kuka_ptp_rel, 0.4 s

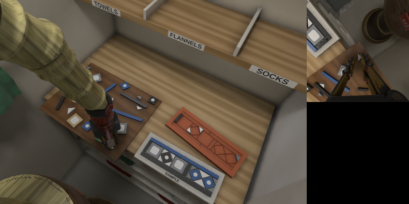R joints -1 5 48 112 -1 16 -54, 406 3 56, 0 -1 -100, -82 57 0, 21. Torso joints 263. Base. Camera 193 -290 845, 49 27 -83, 52 -85 3

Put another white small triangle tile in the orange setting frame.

PTP_REL {A1 -0.88, A2 0.18, A3 0.66, A4 0.24, A5 -0.10, A6 -1.08, A7 0.69}
